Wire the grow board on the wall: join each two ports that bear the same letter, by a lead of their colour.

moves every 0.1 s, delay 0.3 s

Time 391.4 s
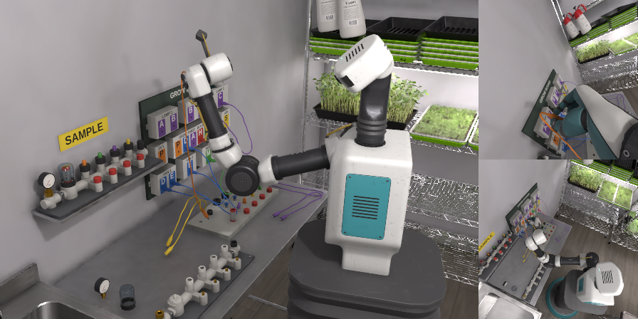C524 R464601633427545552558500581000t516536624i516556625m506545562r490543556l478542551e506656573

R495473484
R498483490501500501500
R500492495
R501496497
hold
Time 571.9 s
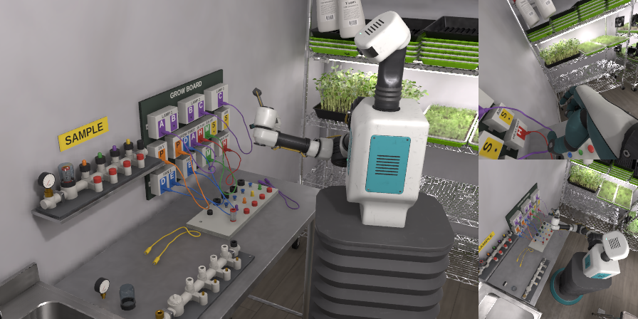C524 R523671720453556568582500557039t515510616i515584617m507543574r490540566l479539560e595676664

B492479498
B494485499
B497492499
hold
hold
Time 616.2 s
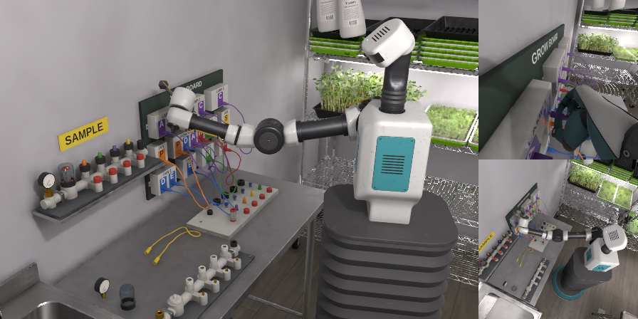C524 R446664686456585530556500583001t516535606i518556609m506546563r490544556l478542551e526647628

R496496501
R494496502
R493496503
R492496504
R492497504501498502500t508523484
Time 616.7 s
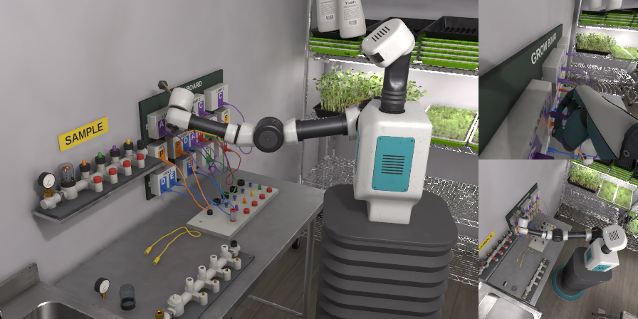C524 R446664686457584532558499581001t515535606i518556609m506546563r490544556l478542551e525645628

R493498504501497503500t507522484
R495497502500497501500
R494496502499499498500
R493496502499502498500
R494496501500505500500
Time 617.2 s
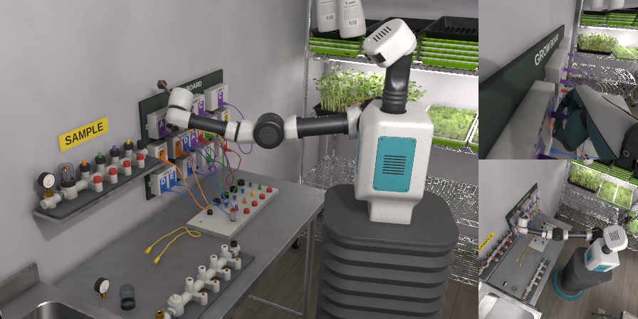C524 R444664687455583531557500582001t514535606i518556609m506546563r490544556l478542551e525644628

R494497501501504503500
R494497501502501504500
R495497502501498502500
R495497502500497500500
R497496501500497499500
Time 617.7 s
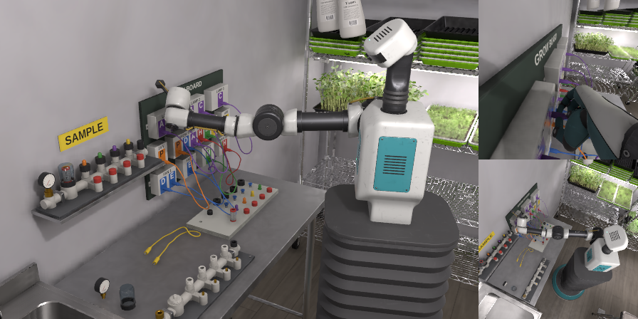C524 R444663687457584533561500580000t514536606i518556609m506546563r490544556l478542551e524637628

R499497500
R499497499500500500500
hold
hold
R500498499t505517489i505481486
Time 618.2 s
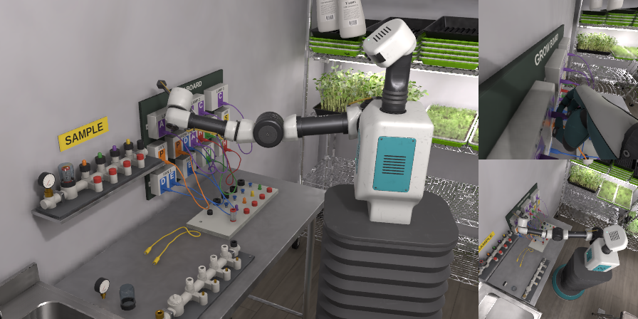C524 R444663687456584532558500582000t514535606i518556609m506546563r490544556l478542551e525643628

R501498499t501506497i501492496
Rt500499500i500501500
R501498499t500497500i500503500
R504496498t500494501i500505500
R507493496t501492502i499508499m500499505r500498503l501498503
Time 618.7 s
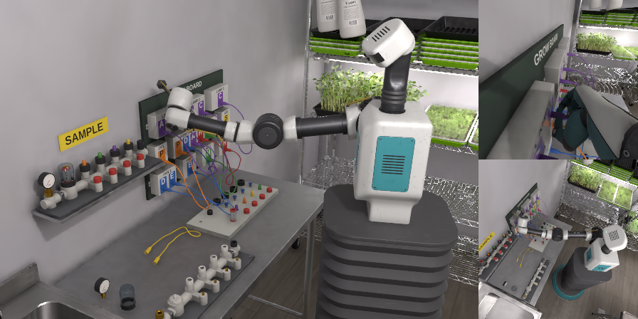C524 R444663687456584532558500581001t515535606i518556609m506546563r490544556l478542551e525644628

R512487493t502495500i499506499m500499506r500499503l501497504
R515483490t502500499i499503499m500500506r500499505l500499503
R517482489t502503499m500500506r500499503l501498503
R517483490i500499500m500499505r500497504l501498503
R513486492m500499504r500498504l501499503
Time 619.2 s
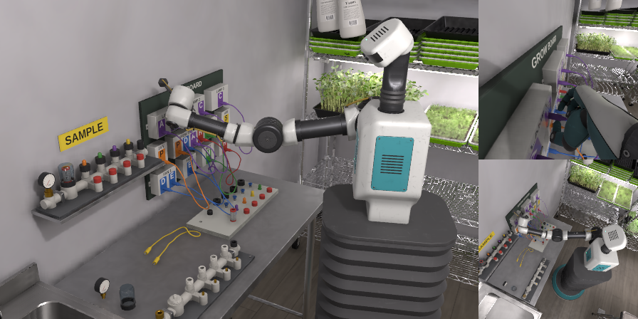C524 R446661686456584532558500581013t515527608i517565608m506545567r490542558l478540553e526647627

R509490494
R505494496r500500502
R502496498r500500502l500500501
Rr500501502l500500501
Rl500500501
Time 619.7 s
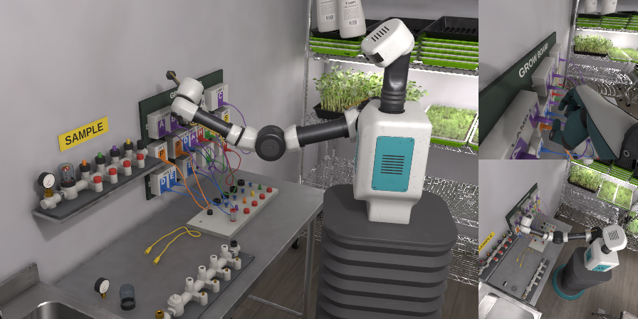C524 R453654682456584532558500581009t517530607i517565608m506544574r490540564l479539558e527653625

Rt500496500i500503500
R503497497499498500500
R505496495498495500500
R509494492497491500500
R512493489497486499500
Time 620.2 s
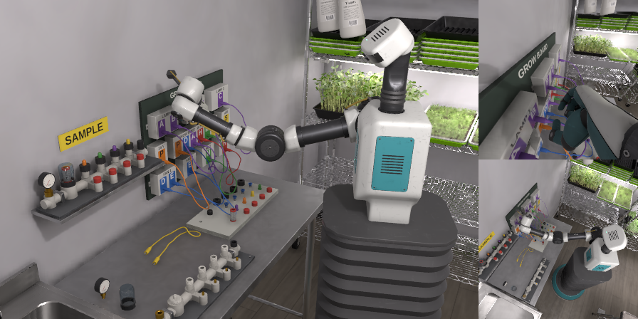C524 R454654682456584532558500581012t517528607i517566608m506544574r490540566l478539559e527653625

R518490485497481499500
R523489482497477499500
R529488480499475500500
R532488480501474501500
R531489482503476501500
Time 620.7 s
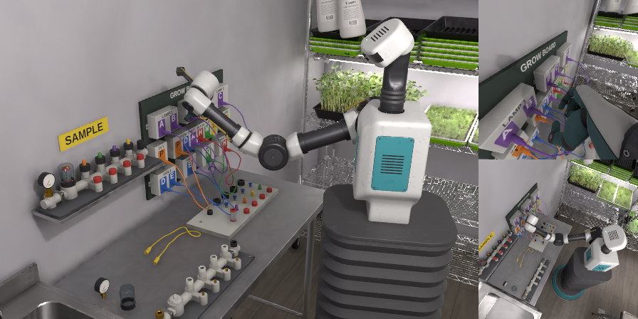C524 R459651676451586515537504593014t517526607i517567608m506544574r490540566l478539559e530660625

R527490485504481501500
R521493488503486500500
R513496492502491500500
R506497496
hold
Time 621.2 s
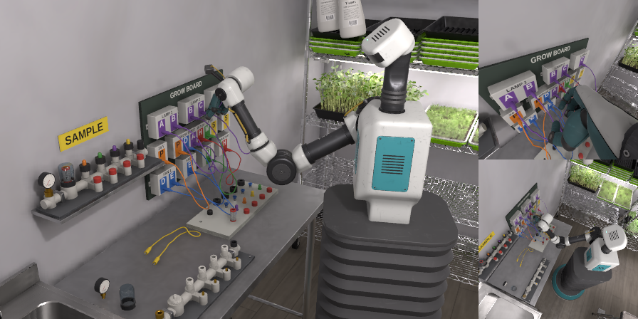C524 R474646667447585498497501600014t517526607i517567608m506544574r490540566l478539559e536672623

hold
B500501500
B503508503
B509521509
R499498495 B515536515
B519547520
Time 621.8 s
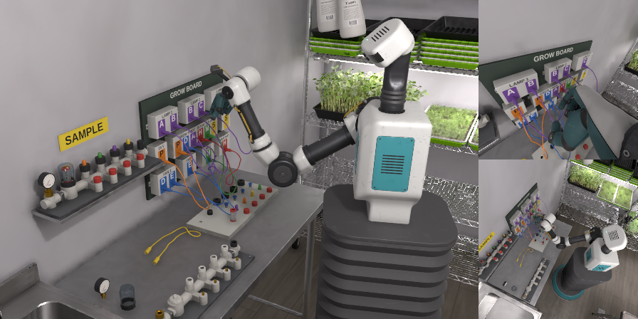C524 R476646666447585496492500600014t517526607i517567608m506544574r490540566l478539559e537674622

B522552522
B522552522
B519547520
B514536516
B509522510
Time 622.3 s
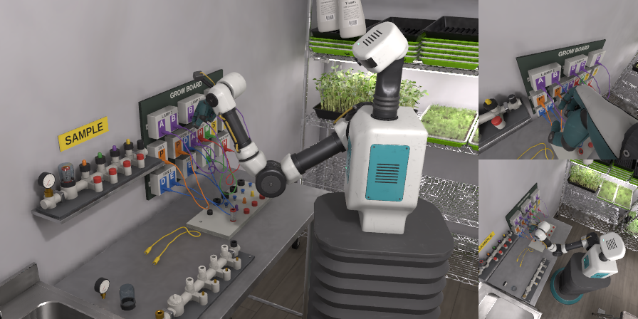C524 R461645640448585493486500599014t517526607i517567608m506544574r490540566l478539559e524674600

hold
hold
hold
hold
hold
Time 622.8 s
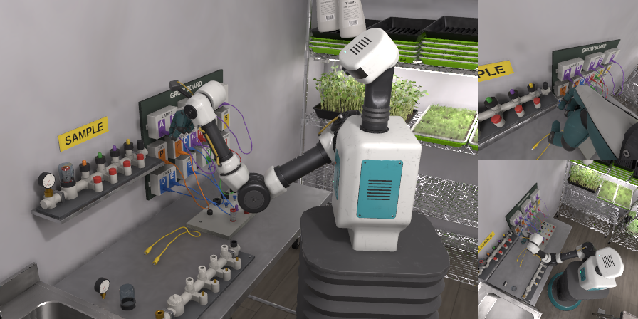C524 R448645618448585491482500598014t517526607i517567608m506544574r490540566l478539559e514674583

hold
hold
hold
hold
hold
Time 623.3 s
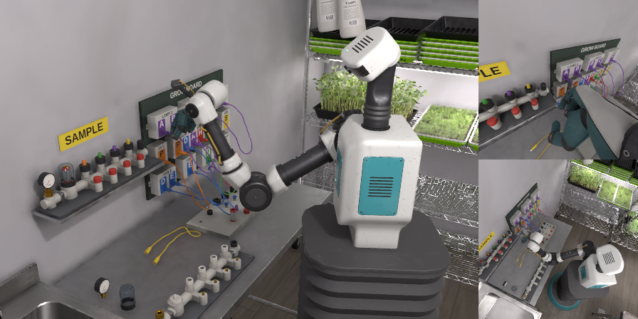C524 R449646620448585490481500598014t517526607i517567608m506544574r490540566l478539559e514674583

R500504497501498499500
R498511494501494498500
R496523491502489496500
R495533489503484495500
R495546485504479494500
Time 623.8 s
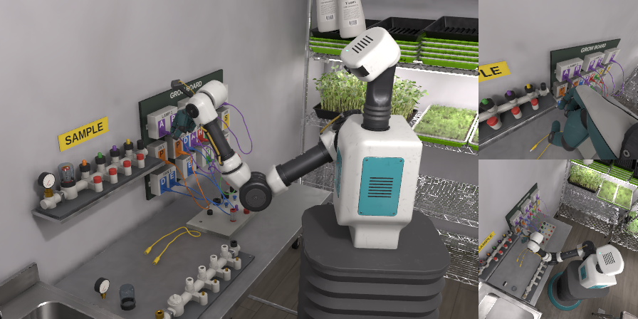C524 R449646620449585490481500598014t517526607i517567608m506544574r490540566l478539559e514674583

R495554482504476493500
R494558481503473494500
R493559482502472496500
R490560485501471498500
R487560488500471499500
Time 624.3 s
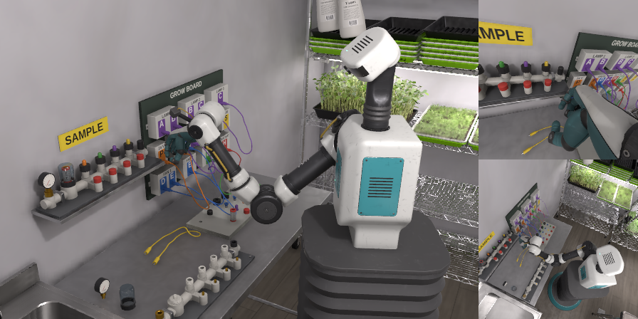C524 R446667614462591481451498587014t517526607i517567608m506544574r490540566l478539559e523686583

R485561493497473501500
R483561498494476503500
R482560502493481504500
R482558505493485504500
R482550506495491503500
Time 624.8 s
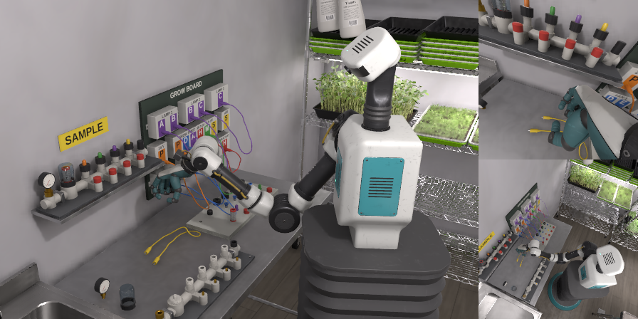C524 R441699606480592466415500552014t517526607i517567608m506544574r490540566l478539559e538697592

R484541506497496502500
R489527503498498502500
R494516502
R497505501
hold
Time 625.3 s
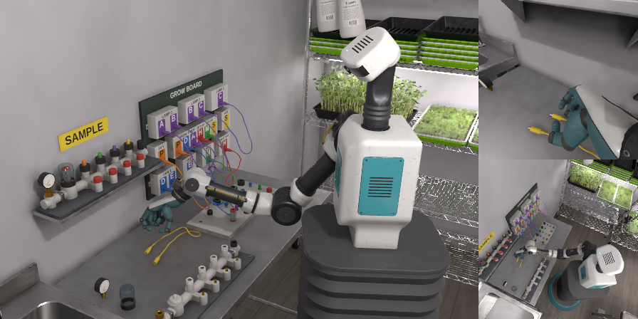C524 R432728608486587453405501530014t517526607i517567608m506544574r490540566l478539559e539696602

hold
hold
R502500496
R504502491500499500500
R506505484
R508508478500498500500
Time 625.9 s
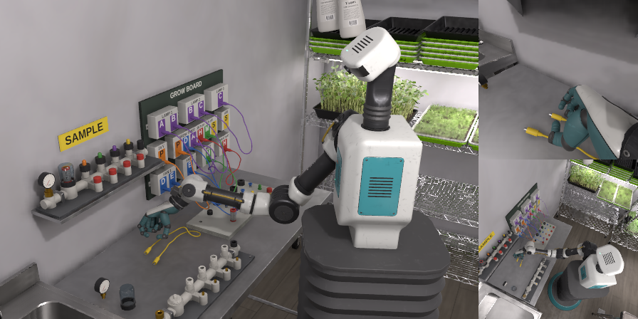C524 R430733609485586452405500530014t517526607i517567608m506544574r490540566l478539559e538695603

R509512476500498500500
R509516478500498500500
R506520484
R503522491
R501518497
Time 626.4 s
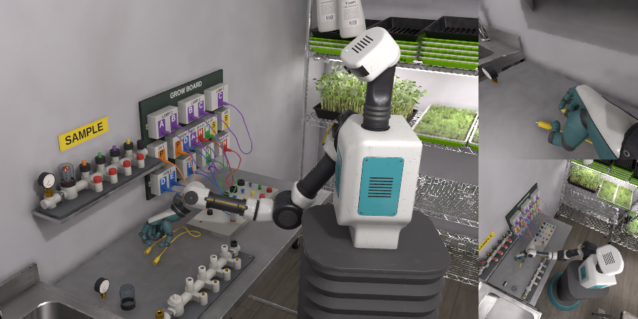C524 R433737601486587452404500527014t517526607i517567608m506544574r490540566l478539559e541698598

R501511499
hold
hold
R501501499t500505500i500495500
hold
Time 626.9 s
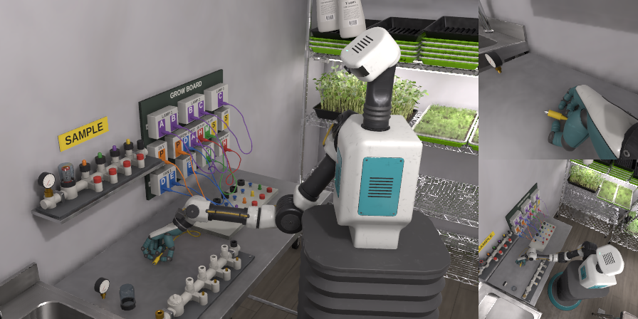C524 R434747597487586451404500526014t517526607i518567608m506544574r490540566l478539559e542699595

Ri501495500
Ri501495500
Rt499502500i500495500
Ri500495500
Rt499503500i500495500
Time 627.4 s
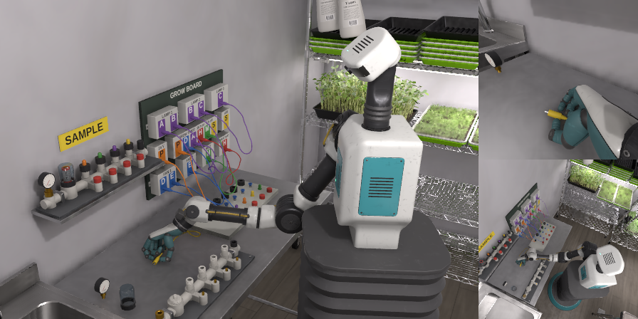C524 R434747597486586451404500526008t518530606i518563608m506544574r490540566l478539559e542699595

Rt500504500i501495500
Rt500504498i501496498r500500499
Rt501509496i502492495m500500497r500500497l501501498
R502500498t501512494i502488493l501501497
R502496499m500500497r500500497
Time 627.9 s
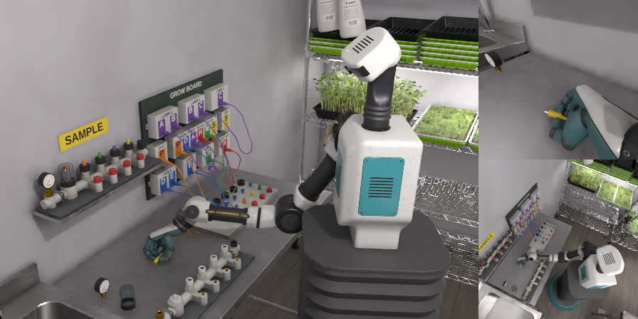C524 R434747597486586451404500527002t518533607i518557608m506544574r490540566l478539559e542699595

R501491499m500500497r500500497l501500498
R500486499t501510495i500490494m500500497r500500497l501500498
R501483499t500506497i498494496m500500497r500500497l500500498
R501478499t501505497i498495497m500500497r500500497l500500498
R501473499m500500497l500500498
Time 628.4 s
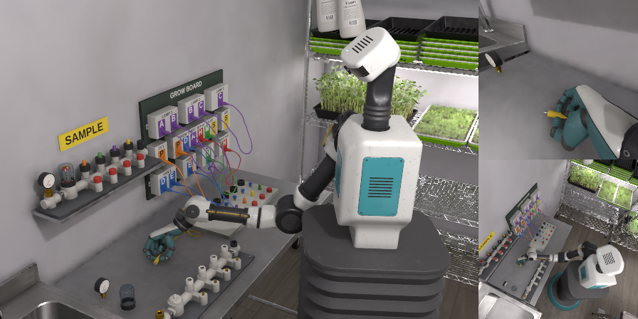C524 R434746597487586451404500527001t518534606i521556608m506544570r490540563l479540556e542700595

R501471499m500500497r500501497l500501498
R501473499t500505498m500500497l500501498
R501480499
R500486499m500501499r500501499l500501499
hold
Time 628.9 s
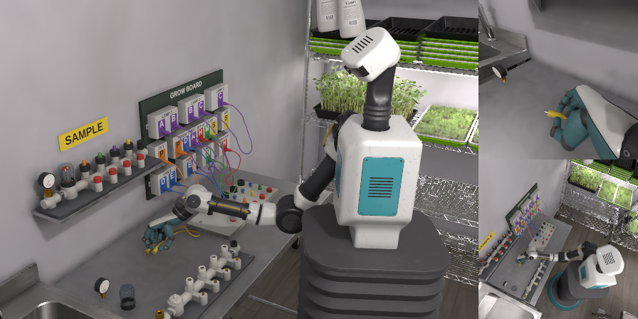C524 R434735597487586451404500527001t518534606i519556608m506544565r490541558l479540553e542700595

R501496499
Rr499501499
hold
R501498499t500506497i501493496
R500495499t501510495i502489494
R500490498501501500500t501511494i502488493
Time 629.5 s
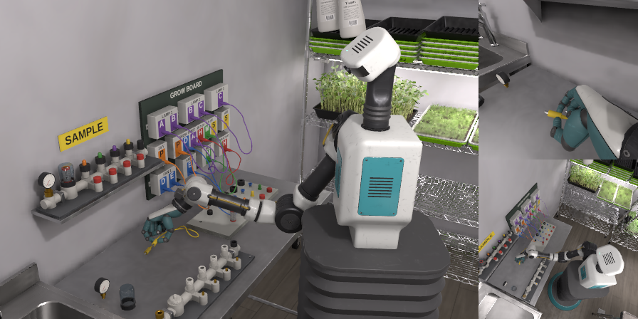C524 R434729597487586451404500527002t517534606i519556608m506545563r490542556l478541551e542699595

R500481498501502500500t501512494
R501473496501503500500
R501464497501505500500
R503457497500508500500
R504449498500510500500
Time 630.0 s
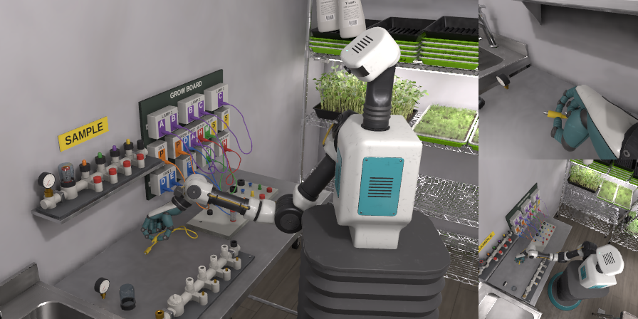C524 R434726596486587452404500528001t516534606i520556608m506545563r489543556l478542551e541699594

R505445499500511500500t502513493i502487492
R505443501499512501500t502516491i502485490
R505444502498512502500t502518490i503483489
R505444502497512503500t503520488i504481487
R505444502496512503500t503522486i504479485
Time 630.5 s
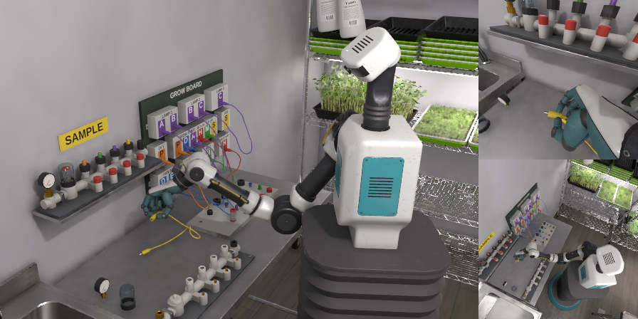C524 R435703596479587455409500542001t516534606i519556608m506545563r489543556l478542551e537697590

R506445502495511504500t504524483i505477482
R506445501495511504500t503521487i504480486m500501499r500501499
R507445501495511505500t503517490i503484489m500501498r500501498l500501499
R507444502494512506500t502512494i502488493
R507445502493512508500t502511494r500501499
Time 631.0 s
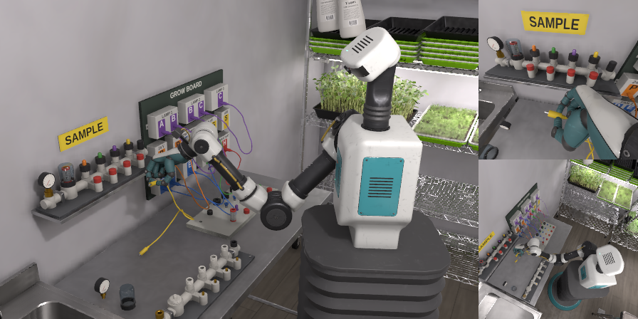C524 R437674598465583456421498561000t516535606i519555608m506545563r489543556l478542551e529691586

R507444502493512509500m500500501
R507446502493512510500
R508445502492512512500
R508446501492512513500i501489493r500500501l501499501
R509446502492512514500
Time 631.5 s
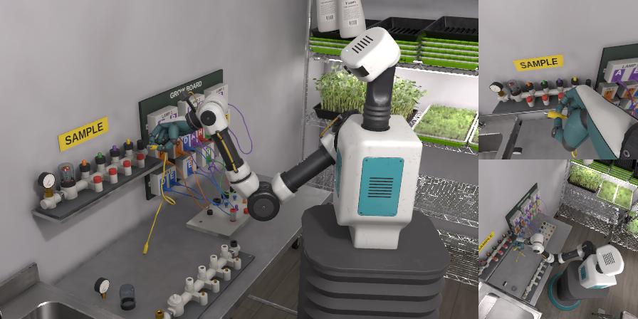C524 R439646599446572457436498577001t515534607i520555608m506546561r490544555l478543550e519680582

R511446502492511514500
R514448503493511514500
R519449504494510513500
R523450505494510512500
R528453506495509511500
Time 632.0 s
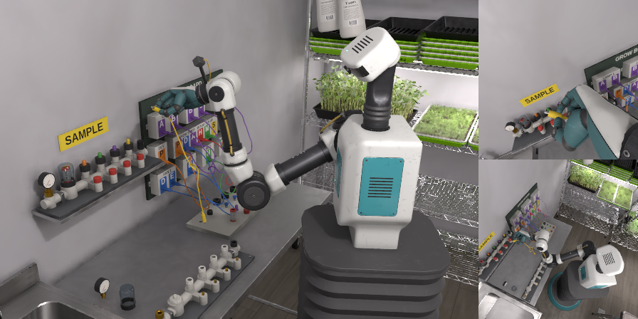C524 R442617601422550462455497589001t515534607i519556608m506546562r490544556l478542551e511669577

R531456506496509511500
R534461507497508509500
R533467506498507507500
R530474505498506506500
R524481503498504505500
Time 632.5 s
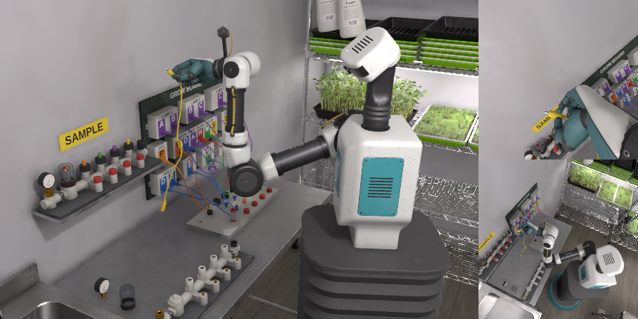C524 R454592606408529473471499596001t515534606i519556608m506546562r490544556l478542551e505656573

R516487501499503503500
R510491500500502502500
R505495499
hold
hold
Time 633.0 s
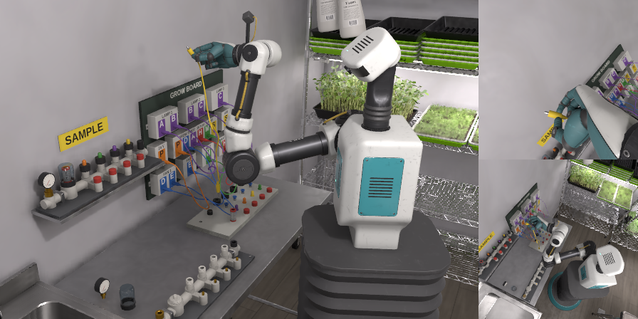C524 R467580609404518481481500598001t515534606i519556608m506546562r490544556l478542551e503646572

hold
hold
R502498498
hold
hold
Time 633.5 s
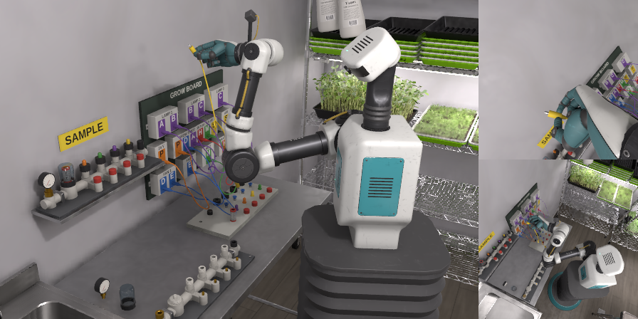C524 R468579609403517482481500598001t515534606i519556608m506546562r490544556l478542551e503645571

hold
hold
hold
hold
hold
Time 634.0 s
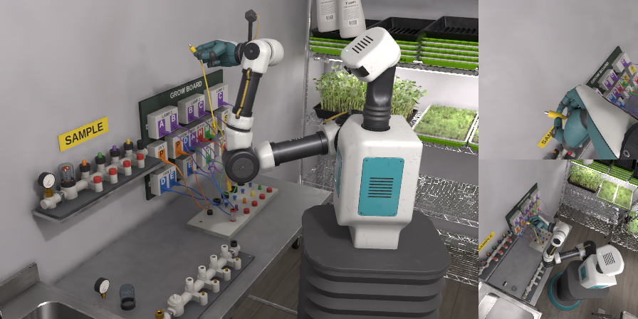C524 R468579609403518482481500598001t515534606i519556608m506546562r490544556l478542551e503645571

hold
hold
hold
hold
hold
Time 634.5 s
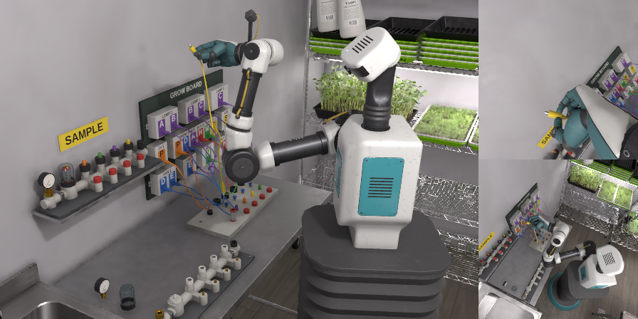C524 R468579609403518482481500598001t515534606i519556608m506546562r490544556l478542551e503645571

hold
hold
hold
Rt501512493i503488492
hold
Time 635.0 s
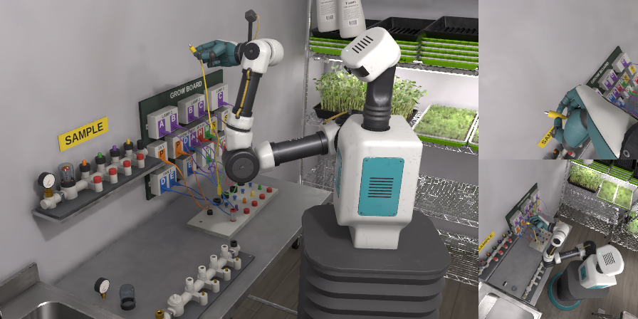C524 R468579609403518482481500598001t515534606i519556608m506546562r490544556l478542551e503645571

hold
hold
hold
hold
hold
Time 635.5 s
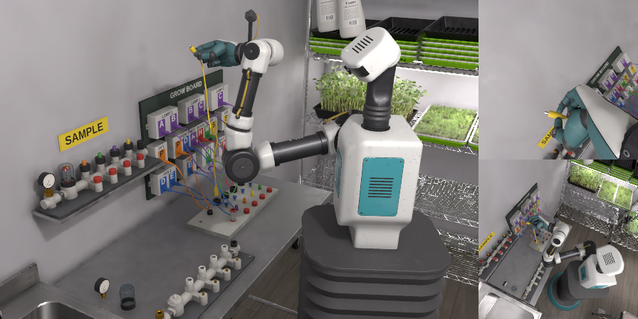C524 R468579609403518482481500598001t515534606i519556608m506546562r490544556l478542551e503645571

hold
hold
hold
hold
hold
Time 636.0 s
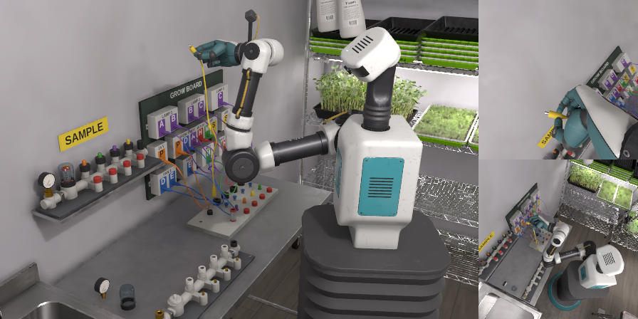C524 R468579609403518482481500598001t515534606i519556608m506546562r490544556l478542551e503645571

hold
hold
hold
hold
hold
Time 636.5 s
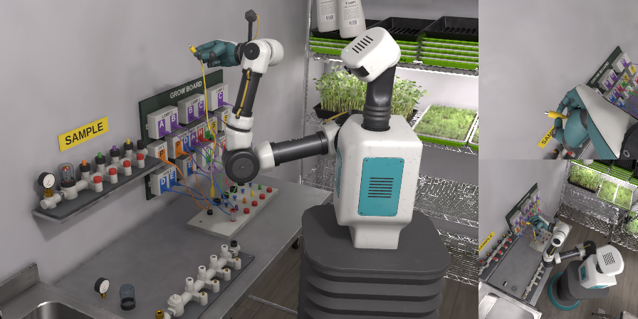C524 R468579609403518482481500598001t515534606i519556608m506546562r490544556l478542551e503645571

hold
hold
hold
hold
hold
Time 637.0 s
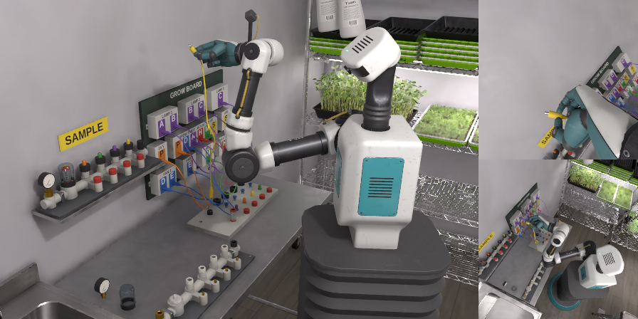C524 R468579609403518482481500598001t515534606i519556608m506546562r490544556l478542551e503645571

hold
hold
hold
hold
hold
Rt501511494
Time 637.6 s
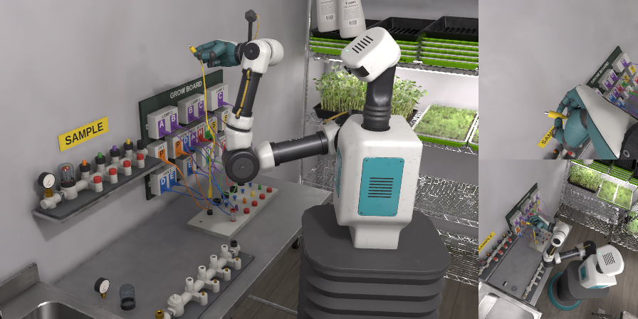C524 R468579609403518482481500598001t515534606i519556608m506546562r490544556l478542551e503645571

R504498500500502500500
R507499501500503500500
R513499503500506499500
R518499506501509498500
R521499507501511497500
R522500506501511497500
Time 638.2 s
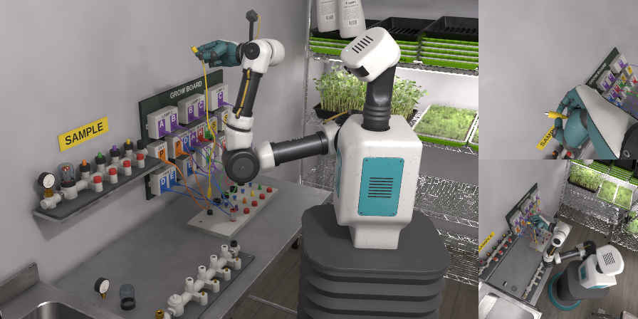C524 R469579610403518485484500599001t514534606i519556608m506546562r490544556l478542551e503645571

R523501505500511497500t502513493i503486491m500499500
R524501505500511496500t502511494i503487492
R524502504500511496500
R523502503499510496500t502513493i503486491
R522502501499509496500t502515491i503484489
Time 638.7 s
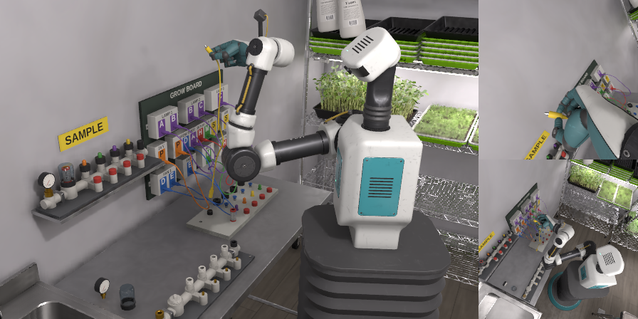C524 R480580615403523504504499600001t514534606i519556608m506545562r490544556l478542551e503642567

R520502500499509496500t503518489i504482487
R515502500499507497500t502513493i503486491r500500499
R510501499t502511494i502488493
R505500499500501499500i502488492
hold
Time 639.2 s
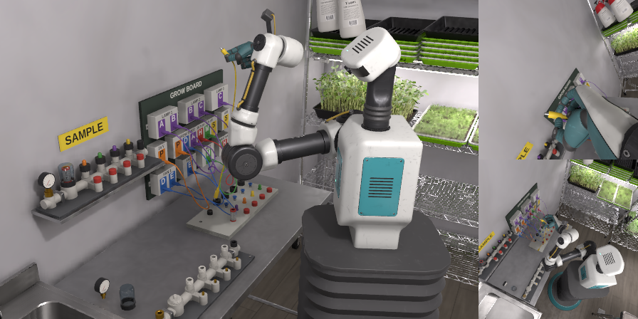C524 R491582618407530520521500598001t514535606i519555608m506545562r490544556l478542551e504639563

hold
R502498498i500489493
hold
Ri499490494 B500499500
Rt504511494i497492495 B498496500
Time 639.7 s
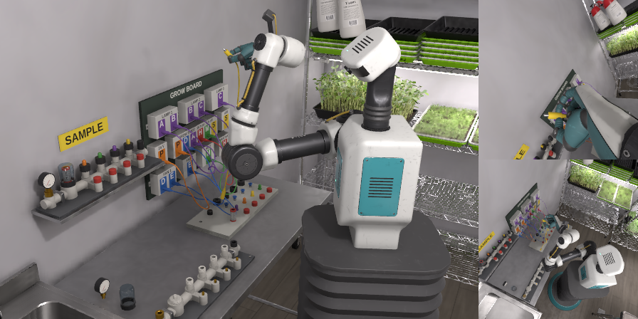C524 R493583618407531521523500597000t513535606i521555608m506545562r490543555l478542551e504638562

B495491500
B493485500
Ri501489493 B490479500
B488475500
B486471500
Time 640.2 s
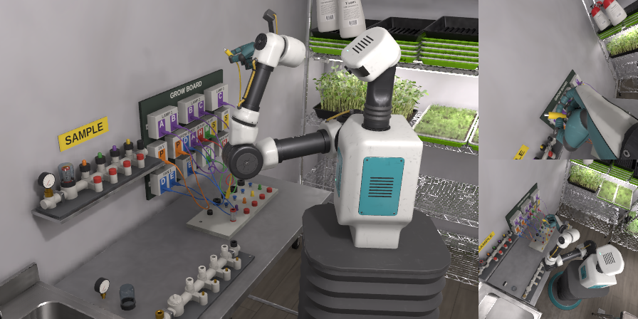C524 R494583619407531522523500597000t513535606i520556608m506545562r490543555l478542551e505638564

B484466500
B482463500
B480460500
B480458500
B479455500
